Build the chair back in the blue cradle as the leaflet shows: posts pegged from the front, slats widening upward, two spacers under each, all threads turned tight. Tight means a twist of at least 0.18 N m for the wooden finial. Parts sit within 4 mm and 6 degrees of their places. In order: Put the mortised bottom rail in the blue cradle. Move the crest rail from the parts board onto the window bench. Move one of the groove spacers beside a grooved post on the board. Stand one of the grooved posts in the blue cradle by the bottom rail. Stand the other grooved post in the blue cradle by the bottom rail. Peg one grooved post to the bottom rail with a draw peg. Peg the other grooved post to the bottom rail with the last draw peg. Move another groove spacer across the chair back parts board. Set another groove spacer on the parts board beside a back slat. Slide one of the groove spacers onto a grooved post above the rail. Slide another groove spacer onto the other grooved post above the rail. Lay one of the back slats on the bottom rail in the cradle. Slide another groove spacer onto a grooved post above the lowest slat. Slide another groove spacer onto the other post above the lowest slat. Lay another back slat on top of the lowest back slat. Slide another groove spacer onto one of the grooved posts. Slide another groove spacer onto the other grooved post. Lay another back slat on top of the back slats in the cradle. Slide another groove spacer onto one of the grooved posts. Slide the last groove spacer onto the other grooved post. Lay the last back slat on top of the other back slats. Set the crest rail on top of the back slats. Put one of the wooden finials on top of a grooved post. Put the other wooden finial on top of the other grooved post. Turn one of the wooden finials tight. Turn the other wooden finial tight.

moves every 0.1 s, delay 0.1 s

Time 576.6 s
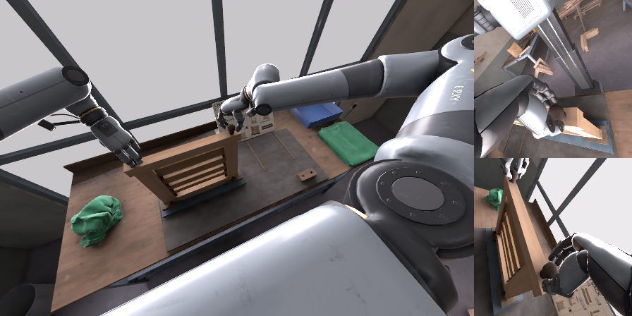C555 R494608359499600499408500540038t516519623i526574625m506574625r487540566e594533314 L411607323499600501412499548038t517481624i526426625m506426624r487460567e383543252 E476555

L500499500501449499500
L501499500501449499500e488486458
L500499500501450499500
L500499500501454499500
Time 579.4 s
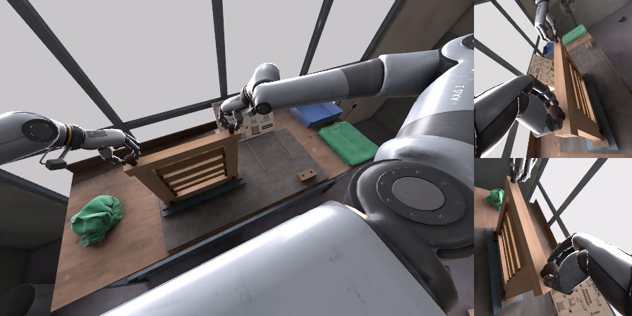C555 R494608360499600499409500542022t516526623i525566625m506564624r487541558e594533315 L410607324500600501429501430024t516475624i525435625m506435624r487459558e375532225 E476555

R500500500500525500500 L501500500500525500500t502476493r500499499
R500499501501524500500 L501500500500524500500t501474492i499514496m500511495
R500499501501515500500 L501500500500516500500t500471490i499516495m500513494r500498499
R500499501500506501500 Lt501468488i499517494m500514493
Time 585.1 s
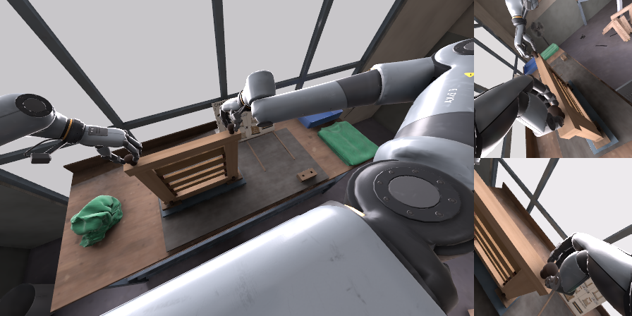C555 R494608360499600499429500571022t513525623i525565624m506563625r486543556e594534315 L410607323500600501409500459022t519474623i525436624m506435624r486457556e376535231 E476555

Rt499500500i500501500m500501500 Lt500501500i500499500m500499500r500501501
Rt499499500i500501500m500501500 Lt500501500i500499500m500499500
Rt500498500i500501500m500502500 Lt500501500i500498500m500498500
Rt500498500i500502500m500502500 Lt500501500i500498500m500498500
Rt501495500i501506500m500507500r500499502 Lt499504500i501494500m500494500r500500501
Rt503492500i501510500m500513499r500499505 Lt498505499i501492500m500494500r500501505
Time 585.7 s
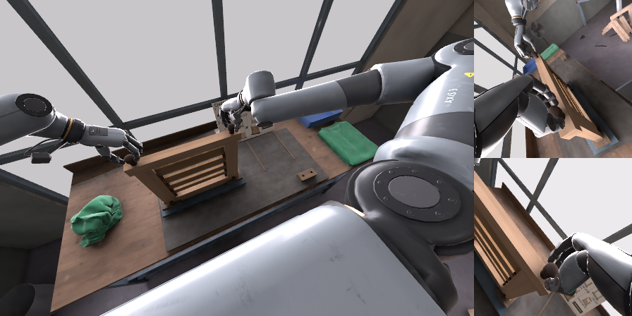C555 R494607360499600499430500571028t512522623i525568624m506566625r486543556e594534315 L410607324500600501409500459028t520477624i525434624m506432624r487458557e376535232 E476555

Rt504494500i501508500m500510499r500497506 Lt497505499r500502506
Rm500505500r500498506 Lt498502500i500497500r500502506
Rt502500500r500499505 Lt499500500r500501505
Rr500500504 Lt500498500
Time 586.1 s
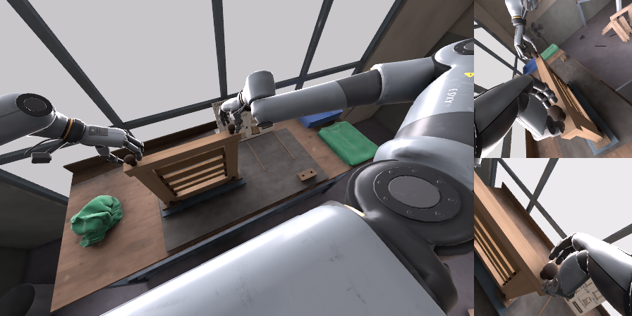C555 R494607359499600499430500571045t515516623i526577624m506577624r487540562e594534315 L411607324500600501409500459039t517482623i526426624m506427624r487460563e376535232 E476555

L500500500500498500500
L500500500500489500500
Rt501500500 L500500500500480500500r500500501
L499500499500475500500
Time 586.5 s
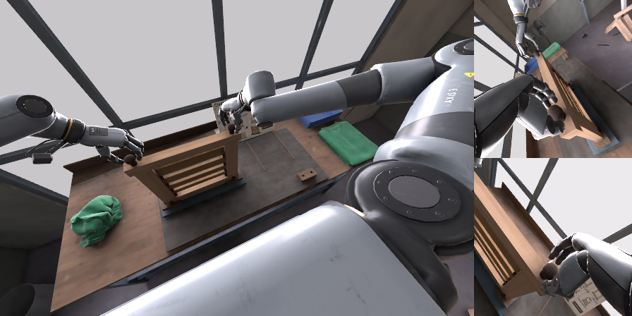C555 R494608359499600499430500571044t516516623i526577624m506577625r487540566e594534315 L411607324500600501412500453038t517481623i526426624m506426624r487460566e376535230 E476555

L500499499500476500500e500488485
L501499500501485500500
hold
hold
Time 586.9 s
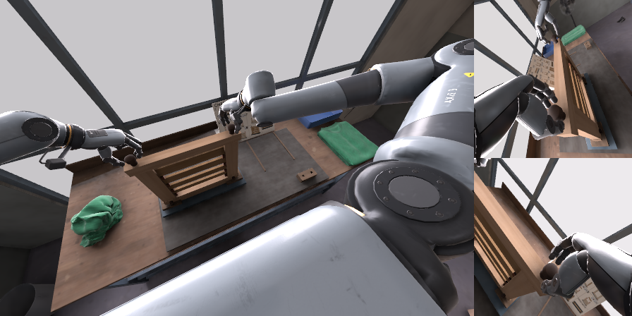C555 R494608360499600500430500571044t517516623i526577624m506577625r487540566e594535315 L410607324500600501430500428038t517480623i526426624m506426624r487460567e376531225 E476555

hold
Lt499498500i500502500m500502500
Lt499496500i500504500m500504500
Lm500504500
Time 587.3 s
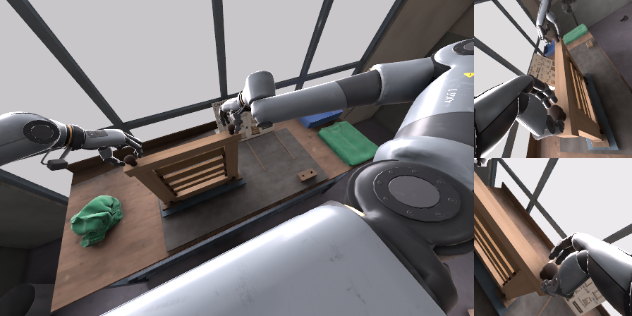C555 R494608359499600499430500571044t517516623i526577624m506577625r487540566e594535315 L410607324500600501431501428037t517480623i526427624m506427624r487460567e376531224 E476555

Lt500496500i500504500m500504500
Lt500501500i500504500m500504500
L500500500i500504500m500504500
Li500504500m500504500
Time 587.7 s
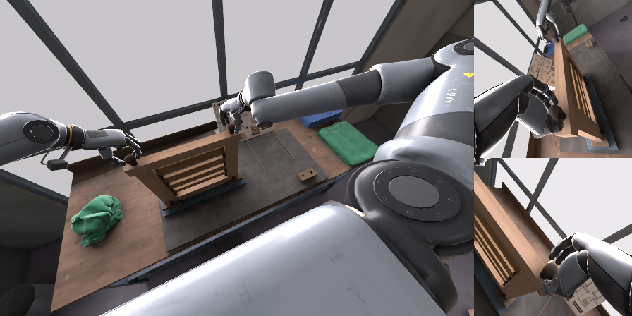C555 R494608360499600499430500571044t517516623i526577624m506577625r487540566e594535315 L410607324500600501431501428029t516477623i525432624m506432624r487460567e376531225 E476555

L500500500i500504500m500504500
Li500499500m500505500
Lt501495499i500502499m500502499
Lt502482497i499508498m500507497r500500498
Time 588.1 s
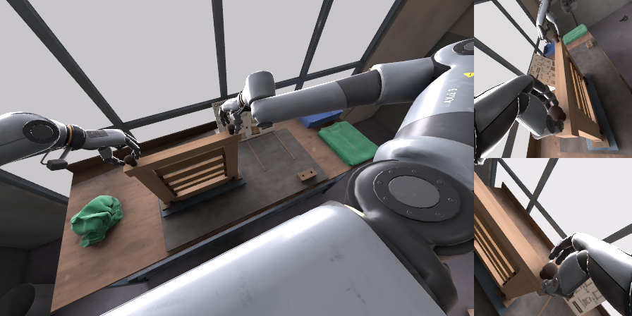C555 R494608360499600499430500571044t517516623i526577624m506577625r487540566e594535315 L410607324500600501431501428027t516479623i525434625m506436625r487460567e375531225 E476555

Lt503472492i499513496m500511494r500500497
Lt502478494i499511497m500510495
Lt502478494i499513497m500512496r500500497
Lr500500497
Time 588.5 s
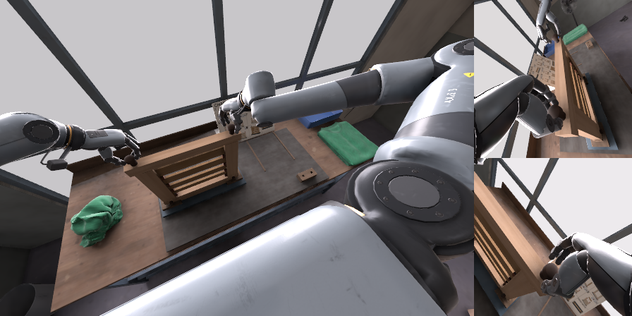C555 R494608360499600499430500571044t517516623i526577624m506577625r487540566e594535315 L410607324500600501431501428023t517475623i525435624m506436624r487460564e376531225 E476555

Lr500500497
Li499512496r500500497
hold
L500500500500502500500m500511495r500499497
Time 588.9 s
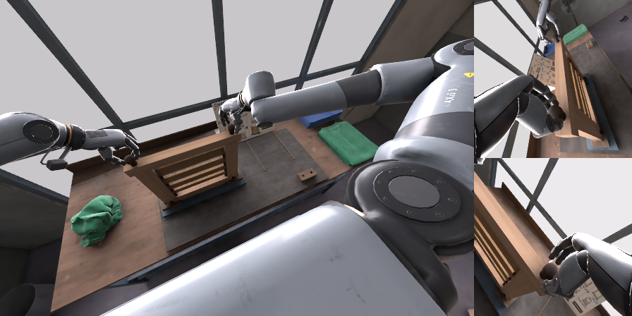C555 R494608360499600499430500571044t517516623i526577624m506577625r487540566e594535315 L410607324500600501431501428023t516476623i525436625m506437625r487460560e376531225 E476555

L500500499500510500500
L500500499500520501500
L500500500500525500500t502474492i499514495m500512494r500499499
L500500500500525500500t500471490i499516494m500513494r500499499
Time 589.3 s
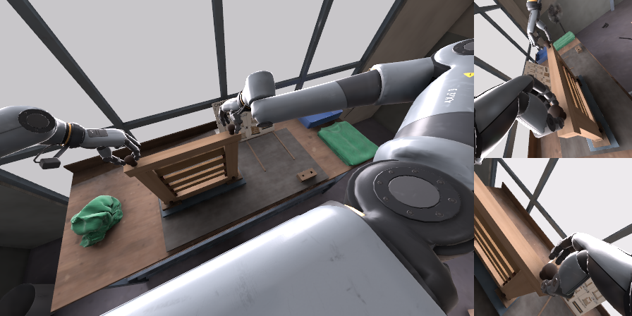C555 R494608360499600499430500571044t517516623i526577624m506577625r487540566e594535315 L410607324499600502418500443023t520476623i525435625m506438624r487459558e375533227 E476555

L500500500500516500500t499468488i499518493m500514493r500499499
Lt497469488r500499499
hold
hold
